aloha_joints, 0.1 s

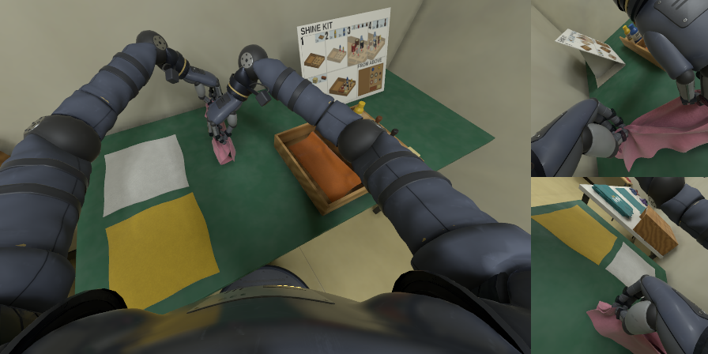R joints 71 2 -61 61 92 -84 -59, 541 95 99, 0 1 -100, -37 93 2, 0, tips 14 52 119, 21 58 126, 4 58 126, -13 51 122, -28 52 109. L joints 78 24 -67 48 98 -71 -51, 696 151 104, 0 -1 -100, -37 93 -1, 0, tips 21 -49 120, 21 -62 127, 3 -50 123, -13 -50 121, -28 -52 109. Torso joints 628. Base. Head -3 57. Camera 120 -3 526, 54 -3 -84, -5 -100 0
[1.363, 0.423, -1.162, 0.830, 1.715, -1.239, -0.898, 0.00, 0.021, -0.049, 0.120, 0.021, -0.062, 0.127, 0.003, -0.050, 0.123, -0.013, -0.050, 0.121, -0.028, -0.052, 0.109, 1.236, 0.040, -1.059, 1.068, 1.598, -1.475, -1.038, 0.00, 0.014, 0.052, 0.119, 0.021, 0.058, 0.126, 0.004, 0.058, 0.126, -0.013, 0.051, 0.122, -0.028, 0.052, 0.109, 0.628, 0.000, 0.000, 0.000, -0.051, 1.002]

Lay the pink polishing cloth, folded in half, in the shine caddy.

[1.350, 0.428, -1.160, 0.830, 1.714, -1.234, -0.909, 0.00, 0.021, -0.079, 0.101, 0.020, -0.032, 0.113, 0.005, -0.044, 0.119, -0.013, -0.050, 0.121, -0.028, -0.053, 0.109, 1.221, 0.065, -1.054, 1.064, 1.599, -1.480, -1.072, 0.00, 0.021, 0.079, 0.101, 0.020, 0.032, 0.114, 0.005, 0.043, 0.119, -0.013, 0.051, 0.122, -0.028, 0.052, 0.109, 0.628, 0.000, 0.000, 0.000, -0.053, 0.999]
